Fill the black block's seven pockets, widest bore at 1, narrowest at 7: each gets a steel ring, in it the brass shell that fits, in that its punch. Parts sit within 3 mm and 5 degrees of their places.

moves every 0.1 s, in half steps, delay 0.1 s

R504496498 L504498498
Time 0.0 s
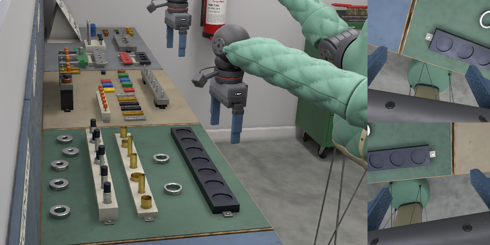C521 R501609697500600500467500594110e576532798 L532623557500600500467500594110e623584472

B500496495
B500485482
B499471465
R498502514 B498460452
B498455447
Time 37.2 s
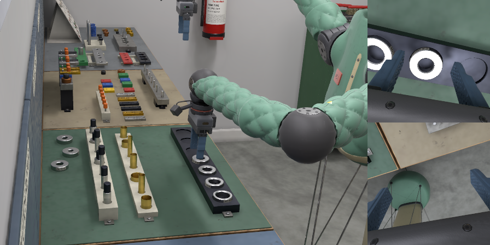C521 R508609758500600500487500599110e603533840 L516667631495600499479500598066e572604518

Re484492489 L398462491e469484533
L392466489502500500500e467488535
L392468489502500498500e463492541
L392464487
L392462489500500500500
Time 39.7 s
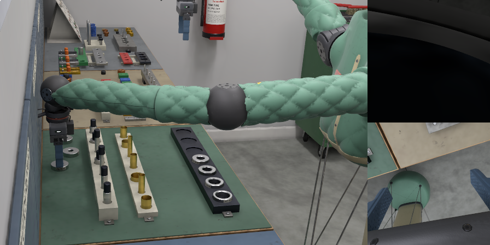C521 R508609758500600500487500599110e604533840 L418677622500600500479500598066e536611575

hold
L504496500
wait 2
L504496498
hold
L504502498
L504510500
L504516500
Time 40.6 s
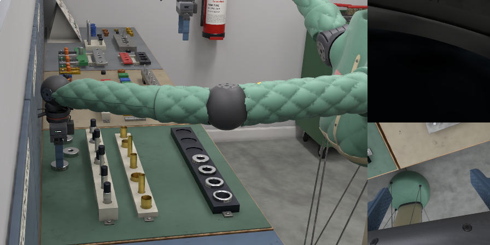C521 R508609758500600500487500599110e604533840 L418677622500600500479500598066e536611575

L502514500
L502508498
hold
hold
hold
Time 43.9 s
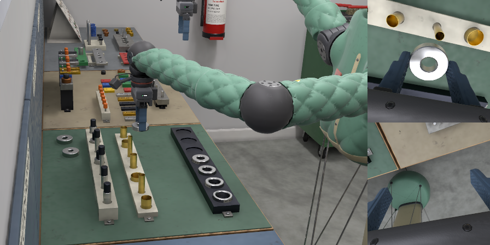C521 R508609758500600500487500599110e603533840 L482655640499600500479500598051e556598536

L605536527e511518484
L605536529
L603536527
L601536527
L589538523
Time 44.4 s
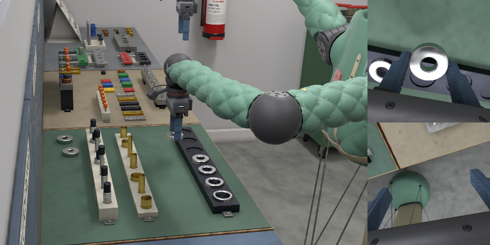C521 R508609758500600500487500599110e603533840 L506664647499600500479500598051e559601532

L572538516
L548530510
L524520505
L510510502
L506504500
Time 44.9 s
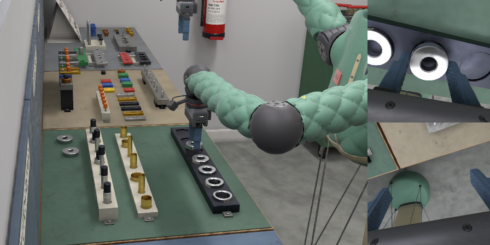C521 R508609757500600500487500599110e603533840 L519672651500600500479500598051e559607531

L504500498
hold
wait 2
L502500498
L502504500
L502506500
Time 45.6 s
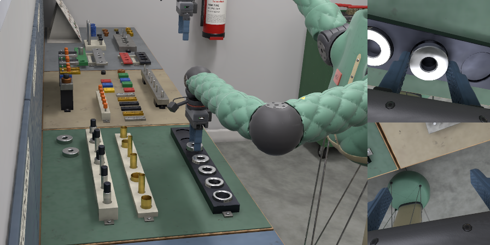C521 R508609758500600500487500599110e603533840 L519674651500600500479500598051e559608531

L502506498
L502504498e496500506
L502502498
hold
hold
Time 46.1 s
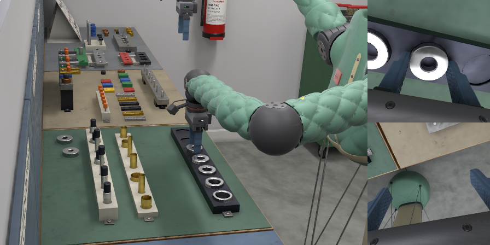C521 R508609757500600500487500599110e603533840 L519675651500600500479500598051e559608532

hold
hold
hold
L504498498500500500515
hold
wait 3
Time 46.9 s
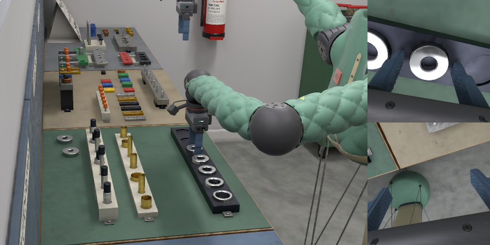C521 R508609758500600500487500599110e603533840 L519676651500600500479500598066e559608531

hold
L498482500
L488466502
L462456507
L436458512
L413466517
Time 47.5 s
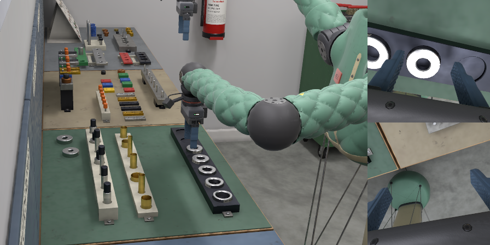C521 R508609758500600500487500599110e603533840 L512668652500600500479500598066e557604535

L399474519
L395478521
L395478519e460492565
L393478519
L395476519
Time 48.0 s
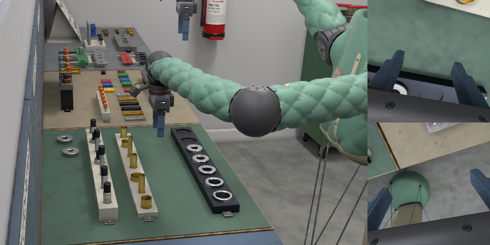C521 R508609758500600500487500599110e603533840 L484663657501600500479500598066e548602548

L393476521
L393478521
L393480521
L395480519
L393480519
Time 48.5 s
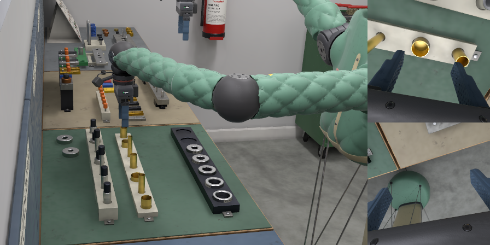C521 R508609758500600500487500599110e603533840 L456658663501600500479500598066e539601567

L395484519
L395496521
L397512521
L403536519
L411554515
